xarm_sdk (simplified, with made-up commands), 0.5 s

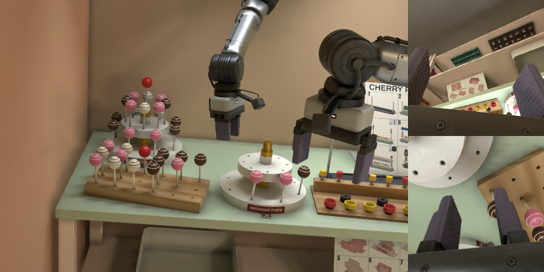R 138 -371 182, -1 12 -99, 99 11 1, 39. L 560 100 366, 0 0 -100, 0 -100 0, 94. Base. Camera 1417 456 724, -77 -54 -34, -60 80 8
right.set_servo_cartesian([138.0, -371.4, 181.9, 179.6, -7.2, 96.6])
right.set_gripper_position(357)
left.set_servo_cartesian([560.4, 100.1, 365.5, 180.0, 0.0, 0.0])
left.set_gripper_position(850)
base.move(0.0, 0.0, 0.0)

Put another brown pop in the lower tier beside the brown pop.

right.set_servo_cartesian([167.5, -420.7, 138.5, 179.8, -10.0, 101.5])
left.set_servo_cartesian([560.7, 100.3, 365.8, 180.0, 0.0, 0.0])
